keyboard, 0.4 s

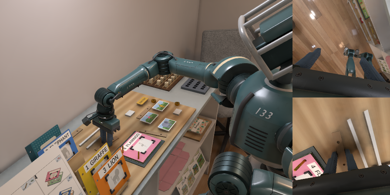R -141 803 1043, 0 100 0, -77 0 64, 24. L 141 562 377, 0 100 0, -28 0 96, 110. Base. Camera 827, 1 49 87, 100 -2 0

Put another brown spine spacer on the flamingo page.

R> r3 x24
